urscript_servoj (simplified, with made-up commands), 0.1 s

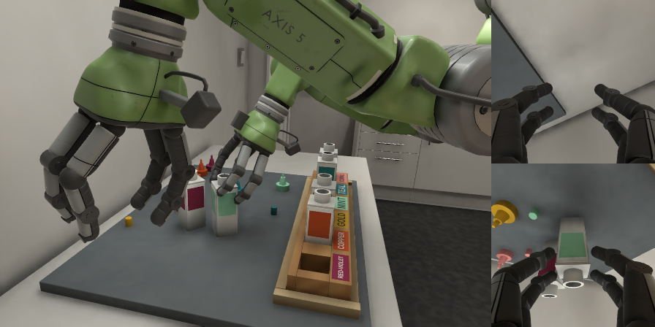R joints -26 -1 49 67 151 101 54, 585 64 111, 44 26 -86, -51 86 0, 47, tips 18 -31 147, 18 32 147, -18 32 147, -18 -32 147. L joints 20 12 63 47 126 139 -10, 596 384 207, 23 8 -97, 42 89 18, 55, tips 18 36 147, 18 -36 147, -18 -36 147, -18 35 147. Torso joints 742. Base. Camera 403 651 355, 23 -92 -31, -97 -25 2
right: servoj([-0.4596, -0.0167, 0.8485, 1.1737, 2.6365, 1.7701, 0.9497])
right: rq_move(159)
right: set_thumb([0.018, -0.031, 0.147])
right: set_index([0.018, 0.032, 0.147])
right: set_middle([-0.018, 0.032, 0.147])
right: set_ring([-0.018, -0.032, 0.147])
left: servoj([0.3454, 0.2162, 1.1049, 0.8247, 2.2060, 2.4330, -0.1708])
left: rq_move(143)
left: set_thumb([0.018, 0.036, 0.147])
left: set_index([0.018, -0.036, 0.147])
left: set_middle([-0.018, -0.036, 0.147])
left: set_ring([-0.018, 0.035, 0.147])
set_torso([0.742])
set_base([0.000, 0.000, 0.0000])

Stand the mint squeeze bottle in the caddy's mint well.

right: servoj([-0.4605, -0.0135, 0.8327, 1.1709, 2.6476, 1.7447, 0.9606])
right: rq_move(178)
right: set_thumb([0.018, -0.026, 0.147])
right: set_index([0.018, 0.026, 0.147])
right: set_middle([-0.018, 0.027, 0.147])
right: set_ring([-0.018, -0.027, 0.147])
left: set_thumb([0.018, 0.035, 0.147])
left: set_ring([-0.018, 0.036, 0.147])
set_base([0.000, 0.000, -0.0001])
